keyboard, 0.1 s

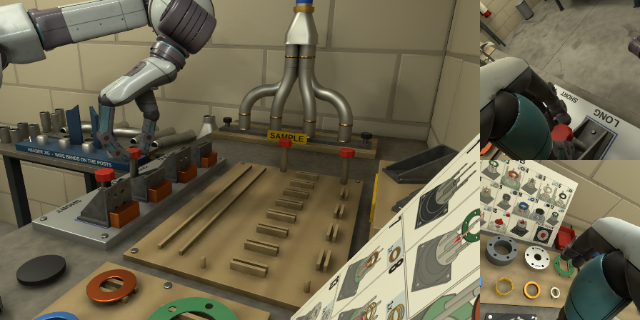R -342 -27 209, 0 100 0, 70 0 -71, 119, tips 21 -14 152, 30 130 154, 6 130 155. L -199 199 625, 1 100 0, 78 0 63, 19, tips 22 -37 153, 33 -77 154, 9 -76 154. Base. Camera 295, 1 33 94, 100 -2 0

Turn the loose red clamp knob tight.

L> e11 x15
